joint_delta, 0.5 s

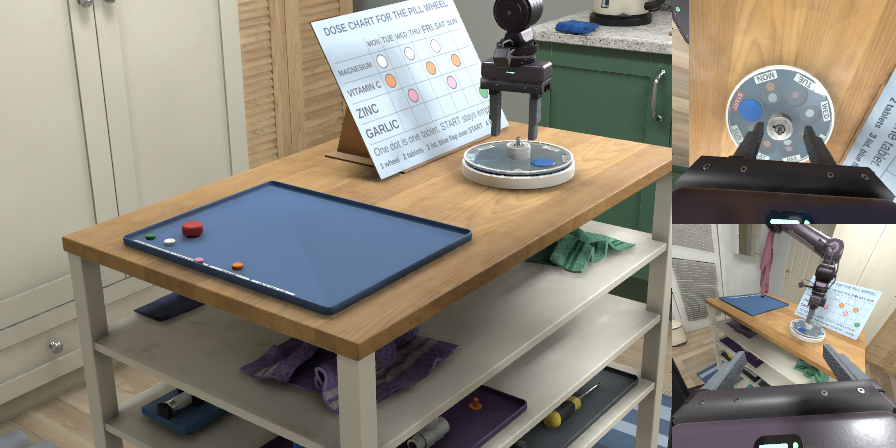R joints -8 48 -5 92 -75 34 165, 357 -199 183, 9 97 -23, 96 -2 28, 110. L joints 64 34 -83 64 -73 -15 91, 529 218 81, 0 1 -100, 44 90 1, 56. Torso joints 893. Base. Camera -1182 374 564, 93 9 -36, 8 -100 -4

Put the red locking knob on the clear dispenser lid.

R501501500499499501500500 L488744494700520532375491 B500500500
